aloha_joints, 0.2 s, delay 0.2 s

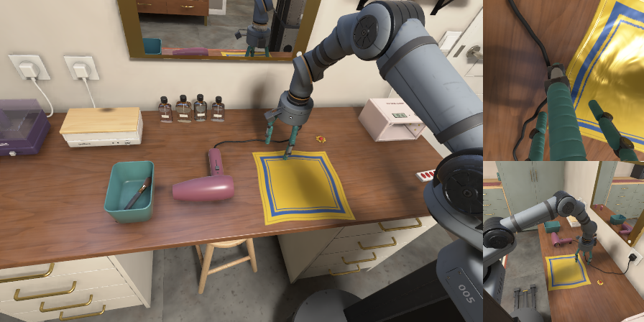R joints 52 28 67 76 -12 42 30, 234 -575 36, 0 -3 -100, -86 51 -1, 87. Torso joints 816. Base. Camera 552 8 645, -20 -64 -74, -98 18 11
[0.904, 0.492, 1.166, 1.318, -0.202, 0.726, 0.529, 0.68, 0.816, 0.000, 0.000, 0.000]

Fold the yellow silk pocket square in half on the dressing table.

[0.789, 0.575, 1.050, 1.467, -0.189, 0.699, 0.737, 0.30, 0.816, 0.000, 0.000, 0.000]
